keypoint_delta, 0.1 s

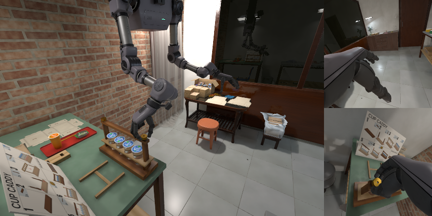R -91 370 539, 2 100 -2, -94 1 -34, 26, tips 15 25 125, 22 65 125, 5 67 126, -12 43 55, -28 41 51. L 490 330 1055, 17 87 -46, -97 23 6, 96, tips 15 12 123, 26 -105 124, 5 -106 125, -16 -106 122, -40 -102 103. Base. Camera 1380, -1 40 91, 100 3 0

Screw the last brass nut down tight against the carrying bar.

R500501501492500522509499477t499497500i500502500m500504500r500500500l500500500 L500500500 B500500500
